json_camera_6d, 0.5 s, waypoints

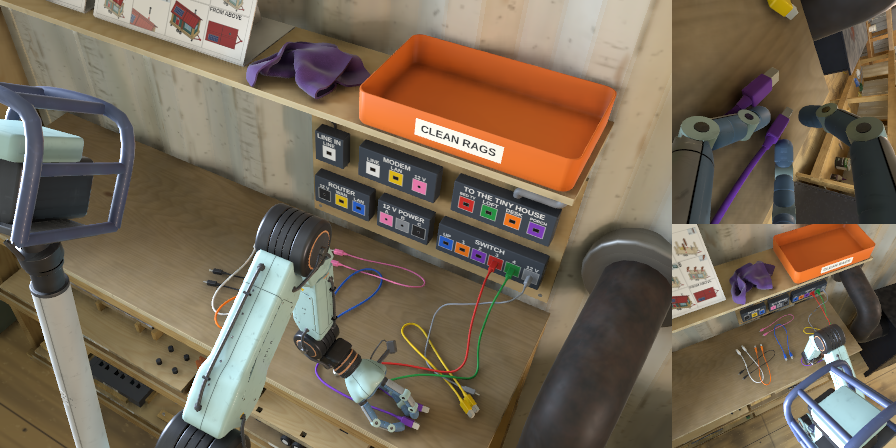R 146 400 1415, 74 67 3, -16 23 -96, 29, tips 0 -22 146, 20 12 147, -20 11 146. Base. Camera 1298, 0 -72 -70
{"arm": {"position": [0.146, 0.400, 1.415], "rotation": [0.652, -0.706, -0.278, -0.165, 0.226, -0.960], "gripper": 0.029, "thumb": [0.000, -0.022, 0.146], "index": [0.020, 0.012, 0.147], "middle": [-0.020, 0.011, 0.146]}, "base": [0.000, 0.000, 0.000]}

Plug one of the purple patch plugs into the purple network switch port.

{"arm": {"position": [0.144, 0.406, 1.418], "rotation": [0.652, -0.706, -0.278, -0.164, 0.226, -0.960], "gripper": 0.006, "thumb": [0.000, -0.008, 0.144], "index": [0.006, 0.004, 0.143], "middle": [-0.006, 0.004, 0.143]}, "base": [0.000, 0.000, 0.000]}
